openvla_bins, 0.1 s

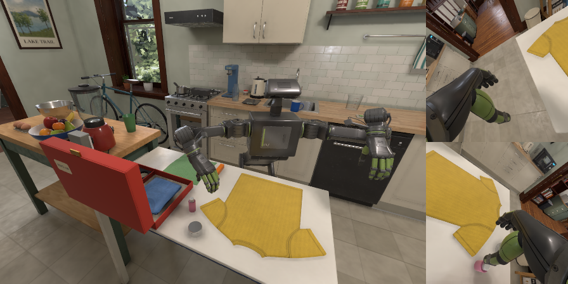R -25 173 804, 0 90 44, 78 28 -57, 79, tips 15 0 124, 21 93 125, 4 94 125, -12 95 122, -28 96 106. L 630 113 781, -1 89 45, 19 -44 88, 79, tips 15 0 124, 21 -93 125, 4 -94 125, -12 -95 122, -28 -95 107. Base. Camera 1469, 1 -89 -45

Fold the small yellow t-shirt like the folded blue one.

128 129 129 128 128 128 153 128 130 128 128 125 128 128 126 128 128 125 128 128 118 128 116 128 134 128 139 133 153 128 126 128 128 131 128 128 130 128 128 130 128 127 129 128 128 128 128
